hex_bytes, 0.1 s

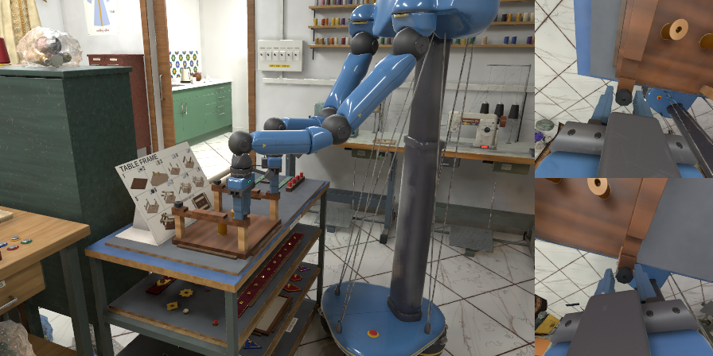R 24 495 1430, 0 100 -1, -5 1 100, 38. L -79 496 1191, 0 100 0, 38 0 92, 38. Base. Camera 1436, 0 30 95, 100 0 0

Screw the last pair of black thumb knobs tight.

8007FF8007F57FB54E9967FC80280080680253F996800800800
